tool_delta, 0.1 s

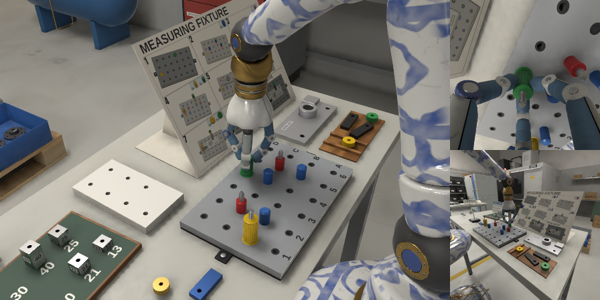R 43 532 691, 0 100 -1, 80 0 -60, 19, tips 0 -18 146, 11 9 146, -18 7 147. Base. Camera 593, 0 60 80, 100 1 0

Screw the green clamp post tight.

R499500501500500485501t500499500i501501500m499500500 B500500500
